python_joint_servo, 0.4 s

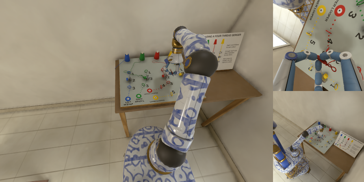R joints 30 36 20 66 -15 97 -11, 503 -169 895, -31 0 -95, 95 0 -31, 10, tips 0 -12 132, 11 6 132, -12 7 132. Torso joints 347. Base. Head -6 51. Camera 15 142 1366, 62 -7 -78, -11 -99 0
arm.servo_j([0.515, 0.632, 0.350, 1.158, -0.263, 1.694, -0.193])
arm.gripper.move(0.010)
arm.move_thumb(0.000, -0.012, 0.132)
arm.move_index(0.011, 0.006, 0.132)
arm.move_middle(-0.012, 0.007, 0.132)
torso.move(0.347)
base.move(0.000, 0.000, 0.000)
head.move(-0.113, 0.897)

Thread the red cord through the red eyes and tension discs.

arm.servo_j([0.521, 0.628, 0.348, 1.186, -0.263, 1.671, -0.193])
arm.gripper.move(0.008)
arm.move_thumb(0.000, -0.013, 0.132)
arm.move_index(0.010, 0.006, 0.131)
arm.move_middle(-0.011, 0.006, 0.131)
head.move(-0.111, 0.897)
